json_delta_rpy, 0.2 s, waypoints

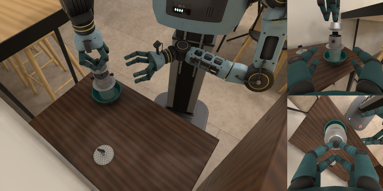R 374 -263 212, 0 0 -100, -52 85 0, 10, tips 19 -11 131, 19 15 131, -19 6 128, -19 -6 128. L 272 -182 117, 68 -73 -7, -73 -69 1, 86, tips 19 51 131, 19 -51 131, -19 -51 131, -19 52 131. Base. Camera 748 77 654, -54 -25 -80, -36 93 -5

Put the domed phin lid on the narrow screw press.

{"right": {"position": {"x": 1.0, "y": -0.6, "z": -6.3}, "grip": 0.00, "thumb": {"thumb_x": 0.0, "thumb_y": 11.8, "thumb_z": -4.8}, "index": {"index_x": 0.0, "index_y": -18.8, "index_z": -8.0}, "middle": {"middle_x": 0.0, "middle_y": -8.0, "middle_z": -3.9}, "ring": {"ring_x": 0.0, "ring_y": 7.4, "ring_z": -4.0}}, "left": {"position": {"x": -0.1, "y": -0.1, "z": 0.0}, "grip": 0.78, "thumb": {"thumb_x": 0.0, "thumb_y": 0.1, "thumb_z": 0.0}, "index": {"index_x": 0.0, "index_y": -0.2, "index_z": 0.0}, "middle": {"middle_x": 0.0, "middle_y": 0.2, "middle_z": 0.0}, "ring": {"ring_x": 0.0, "ring_y": -0.3, "ring_z": 0.0}}, "base": {"forward": 0.0, "left": 0.1, "turn_left": 0.0}}
